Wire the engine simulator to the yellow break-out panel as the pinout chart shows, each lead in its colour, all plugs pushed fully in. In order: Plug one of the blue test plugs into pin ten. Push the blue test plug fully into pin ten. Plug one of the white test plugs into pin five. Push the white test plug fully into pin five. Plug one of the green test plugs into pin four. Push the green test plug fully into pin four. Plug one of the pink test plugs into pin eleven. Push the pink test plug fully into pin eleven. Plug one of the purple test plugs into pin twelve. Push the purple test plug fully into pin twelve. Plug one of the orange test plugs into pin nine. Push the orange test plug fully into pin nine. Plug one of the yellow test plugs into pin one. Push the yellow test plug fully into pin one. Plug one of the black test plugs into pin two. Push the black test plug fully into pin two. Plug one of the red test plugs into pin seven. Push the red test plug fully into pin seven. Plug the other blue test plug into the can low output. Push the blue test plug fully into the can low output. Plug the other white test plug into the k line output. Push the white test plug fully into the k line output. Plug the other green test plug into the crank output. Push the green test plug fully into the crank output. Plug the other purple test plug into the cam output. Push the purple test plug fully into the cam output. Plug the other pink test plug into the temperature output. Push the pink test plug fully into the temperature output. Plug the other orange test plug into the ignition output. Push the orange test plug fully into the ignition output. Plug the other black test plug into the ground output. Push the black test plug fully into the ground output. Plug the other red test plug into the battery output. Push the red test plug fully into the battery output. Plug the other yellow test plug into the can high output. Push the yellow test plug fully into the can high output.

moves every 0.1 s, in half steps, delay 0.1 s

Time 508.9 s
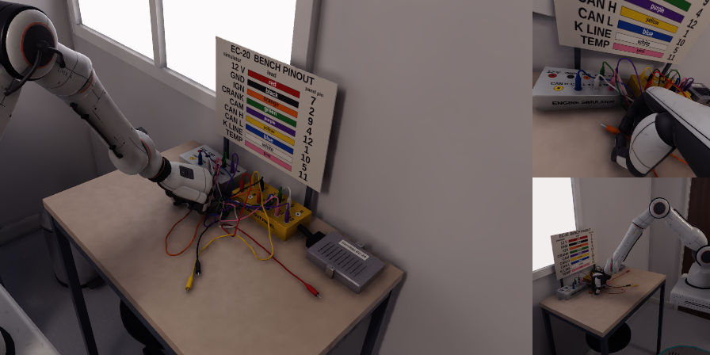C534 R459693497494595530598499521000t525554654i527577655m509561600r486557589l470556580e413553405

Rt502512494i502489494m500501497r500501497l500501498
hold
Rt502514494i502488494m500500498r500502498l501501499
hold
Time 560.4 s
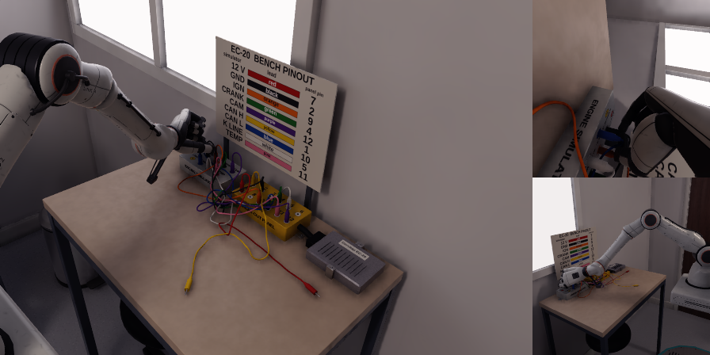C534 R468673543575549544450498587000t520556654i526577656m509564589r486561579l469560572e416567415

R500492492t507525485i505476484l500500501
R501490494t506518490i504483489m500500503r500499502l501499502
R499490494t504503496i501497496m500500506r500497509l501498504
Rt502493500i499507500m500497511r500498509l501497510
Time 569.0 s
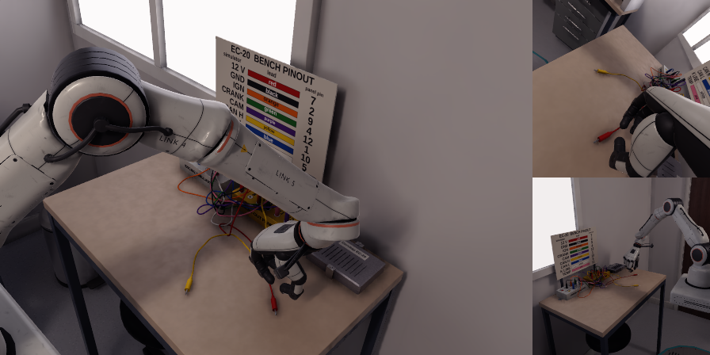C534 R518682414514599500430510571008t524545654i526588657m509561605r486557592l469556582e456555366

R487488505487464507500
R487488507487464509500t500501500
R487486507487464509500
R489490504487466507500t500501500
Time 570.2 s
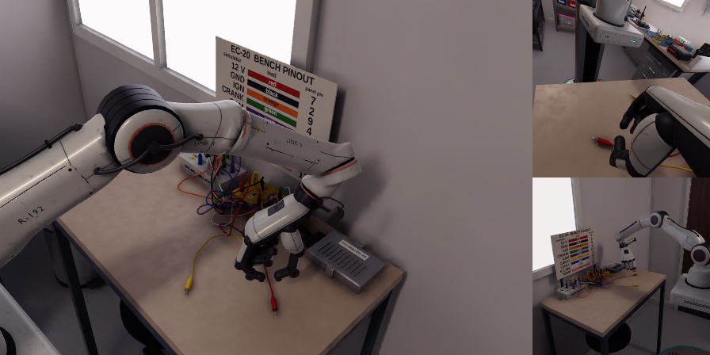C534 R513679415508597478401506491005t524548655i526587657m509561605r486557594l470556584e461577387

R498504500487466507500
R496504501489474504500
R498502500492482502500
hold
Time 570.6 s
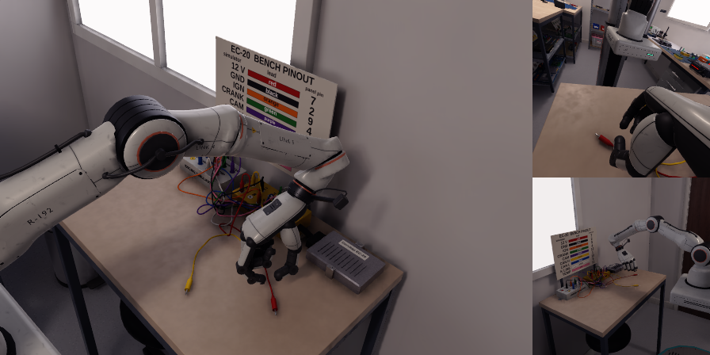C534 R513680415510595471405500469005t524548655i526587657m509561605r486557594l470556584e460582392

hold
R498498498500500500500
hold
hold
R501508496500506500500
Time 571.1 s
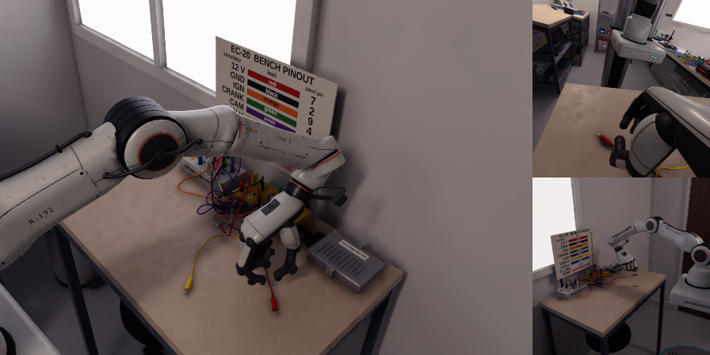C534 R513680415510595471406500467005t524548655i526587657m509561605r486557594l470556584e460582393

R504518491500514500500
R509534484500522500500
R510542480500526500500
R509542482502520500500
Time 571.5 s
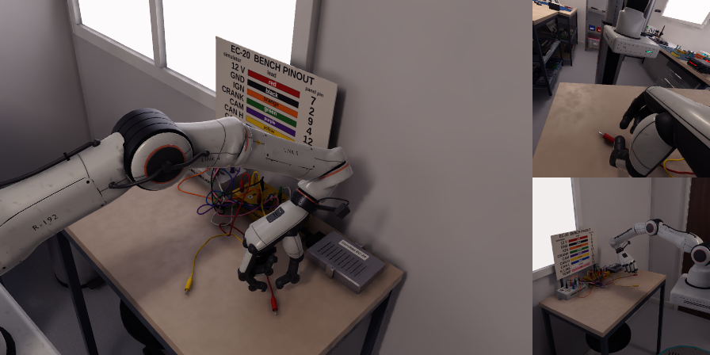C534 R515687413505595469402499481005t524548655i526587657m509561605r486557594l470556584e464588390

R506532487502512500500
R500522492
R499512494
R499508496
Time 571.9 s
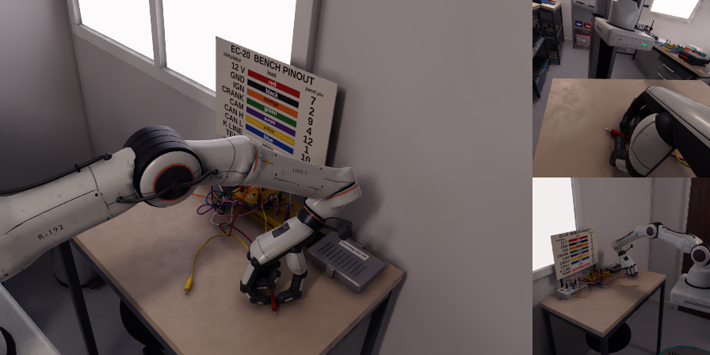C534 R516693411503595469401499487005t524548655i526587657m509561605r486557594l470556584e466592389

R500508498
hold
Rt500502499i500498499m500500499r500500499
Rt501509496i501491495m500500496r500501497l500500497
Rt502518492i503482491m500499495r500500496
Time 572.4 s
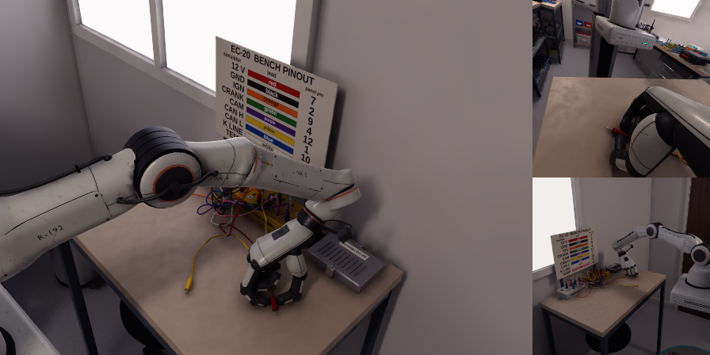C534 R516693411504595470401500487002t525550653i526586656m509561604r486557593l470556584e466592389

Rt503522489i504479488m500500495r500500496l501501496
Rt502517492i503484492m500500495r500500496l501501496
Rt502518491i503482491m500500496r500500496
Rt502519490i503481490m500500496r500501496l500501497
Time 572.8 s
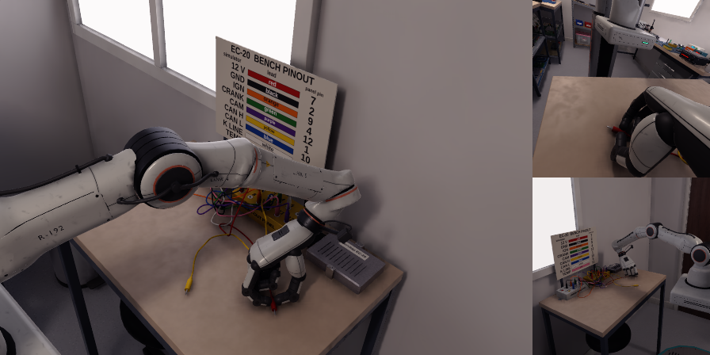C534 R516694411504595470401500486000t526555652i527581654m509561597r486557587l470557579e466592389

Rt502521489i503479489m500500496r500501496l500501497
Rt502522488i503478488m500500496r500501496l500501497
Rm500501497r499501496l500501497
hold
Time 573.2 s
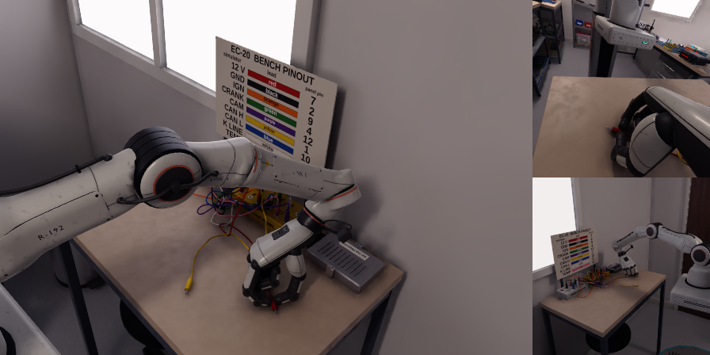C534 R516693411504595470401500486000t525555653i527580655m509561592r486558582l470558575e466592389

Rt503522488m500502498r499502498l500501498
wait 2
Rm500501499r500502499
hold
R498496498
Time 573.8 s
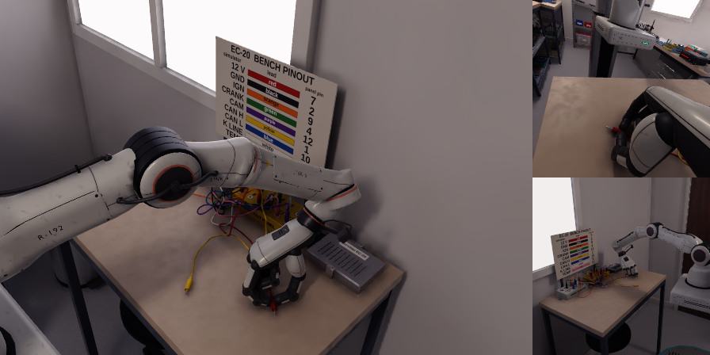C534 R516693411504595470401500486000t525555653i526580655m509564589r486561580l469559572e466592389

R498486498502500502500
R496472499509504502500t503520488i504480487
R494460499517510505500t502516491i503483490m500500499r500500499
R492452502528514507500t503518490i504482489
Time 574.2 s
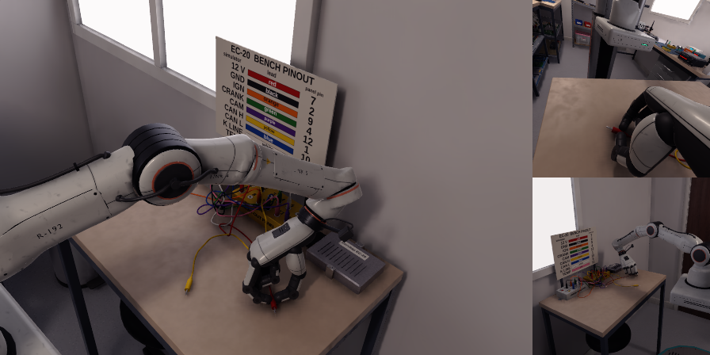C534 R515690411502597474401499488000t525555653i526580656m509564589r486561579l469559572e466587386

R490446502536518509500t503521488i504479487
R488442500543524512500t504522487i505478486
R484444503547528513500
R483456507547530513500m500500501
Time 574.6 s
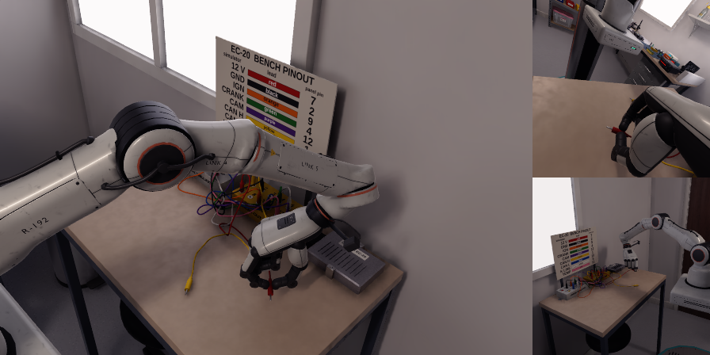C534 R513680413494600497400494500000t525555653i526580656m509564588r486561579l469559572e465576378

R480466512547532513500
R479478516547532513500
R475484519547534513500
R474488521545534514500
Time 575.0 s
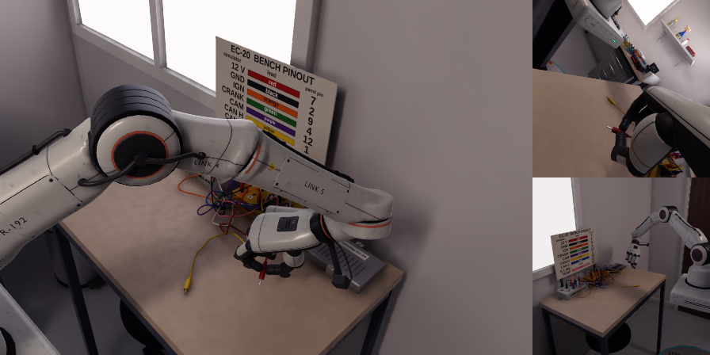C534 R509672417489594533403482519000t525555653i526580656m509564589r486561579l469559572e464566367

R474490523543534512500
R470492526543536510500
R467490529540540509500
R464488533536544507500
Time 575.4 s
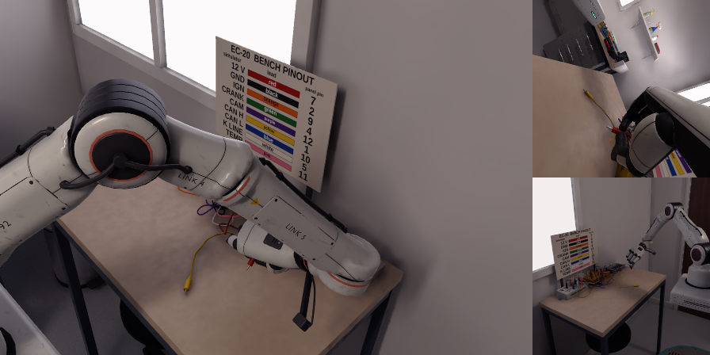C534 R503669425497575566414464537000t525555653i526580656m509564589r486561579l469559572e462559357

R462488538532548506500
R459486542527548501500
R454482548522548498500
R449480555517548491500
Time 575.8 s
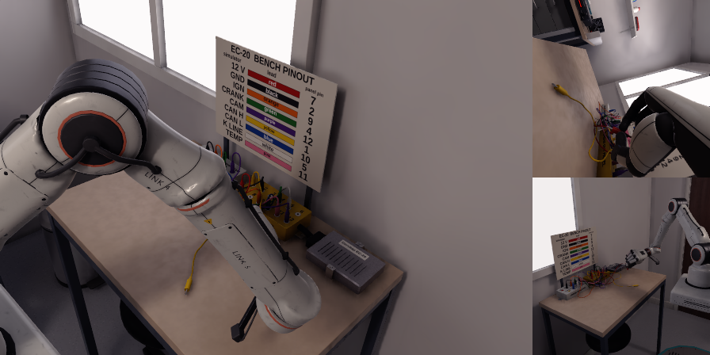C534 R497665434521560577432452556000t525555653i526580656m509564589r486561579l469559572e454551357

R448480559511546484500
R445482564504542477500
R444482570497536472500
R446484569490530471500
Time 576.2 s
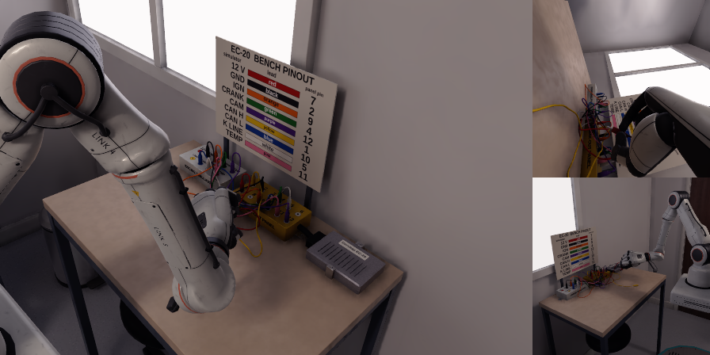C534 R489661445550551570447455571000t525555653i526580656m509564589r486561579l469559572e444543363

R448488569488524472500
R450490571486520472500
R449490575484518472500
R450488577483516473500
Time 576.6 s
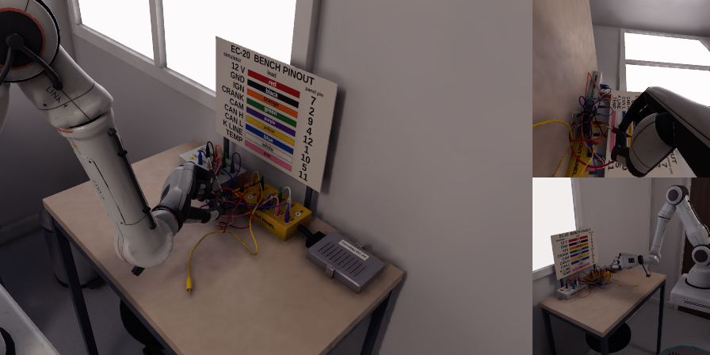C534 R479658461574543551456474586000t525555653i526580656m509564589r486561579l469559572e423537377

R448488579481516475500
R448488581484516479500
R449490583486516482500
R453490582487514486500t503522488
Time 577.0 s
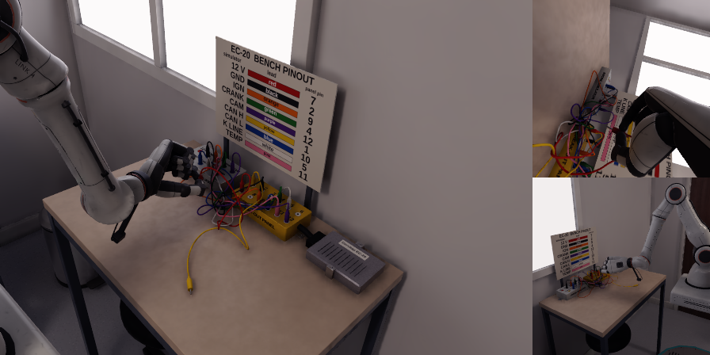C534 R469656478587535535465493593000t525555653i526580656m509564589r486561579l469559572e409537387

R457490582492510491500
R463488581497508494500
R466490578500506498500
R470490575500504500500
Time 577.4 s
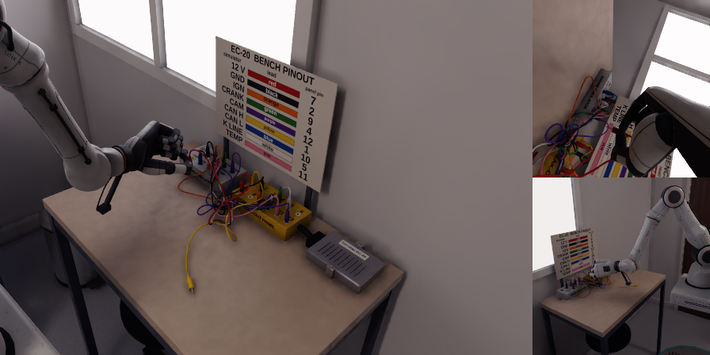C534 R461654495592531525473500596000t525555653i526580656m509564589r486561579l469559572e402541395

R472490568500502502500
R479492559502502502500
R484492544
R487494529502500500500
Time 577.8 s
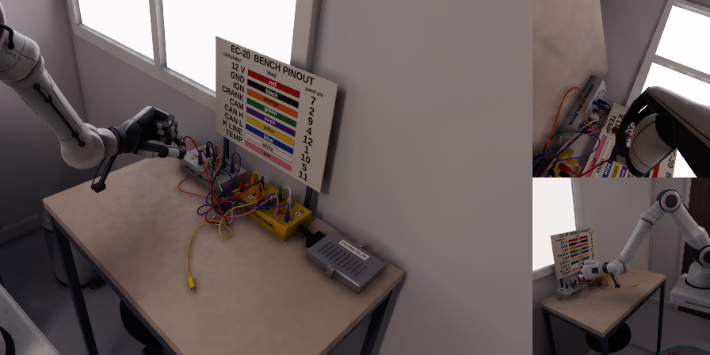C534 R455653509592531522477500597000t525555653i526580656m509564589r486561579l469559572e399545401

R492494514t503521488
Rt502517491i504482488m500500499l500500499
Rt501513494i503485491m500501497r499502498l500501498
Rt501508496i502489493
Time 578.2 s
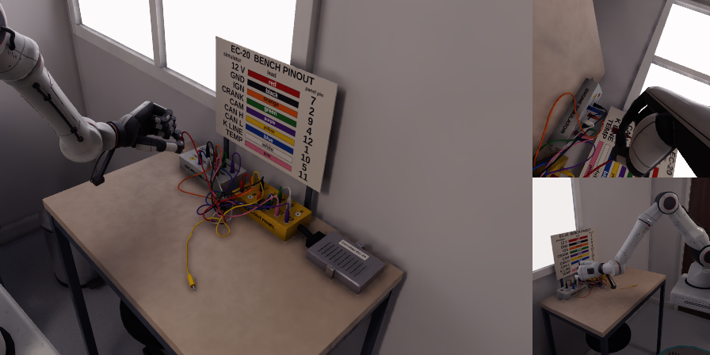C534 R454652512592531522477500597000t525555653i526580656m509564588r486561579l468560571e398546402

Ri502490494m500500499r500501499l501500500
Rt501508496m500499501r500499501
hold
R503498495
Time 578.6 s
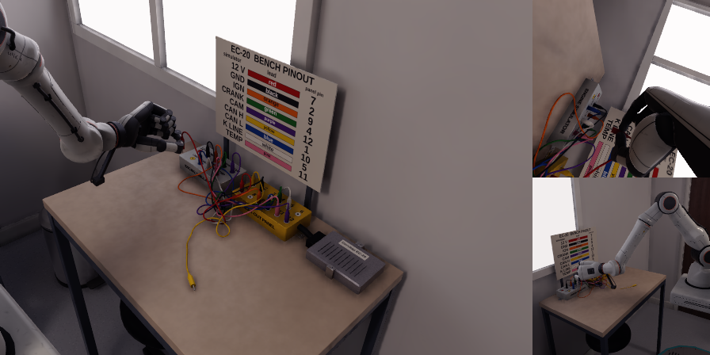C534 R454652512592531523476500597000t525555653i526580656m509564587r486562578l469560571e398546402

hold
hold
hold
R500492498
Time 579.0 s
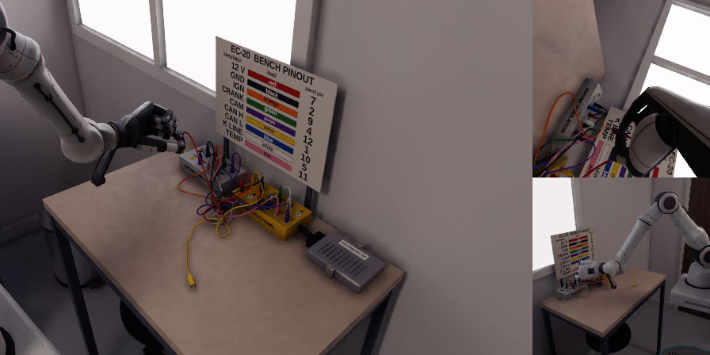C534 R454652511592531523476500597000t525555653i526580656m509564587r486561579l469560571e398546401

R500486502m500500501l500500501
R498486513
R497490527
R494498544
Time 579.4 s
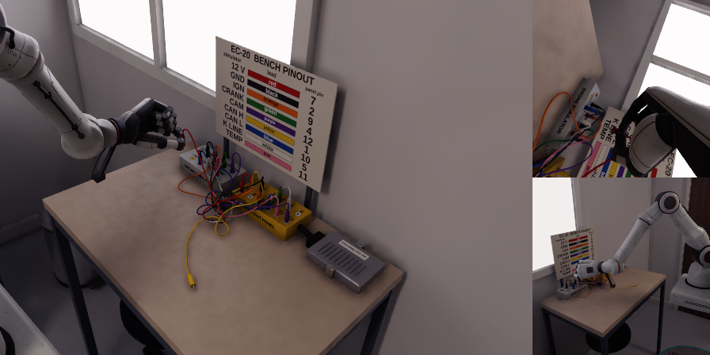C534 R454650515592531522476500597000t525555653i526580656m509564588r486562579l468560572e398546402

R495506556502498500500
R496512566t500510496i502489493
R504516573502496500500t501512495i503487492
R517518580504496499500t501515493i503484490
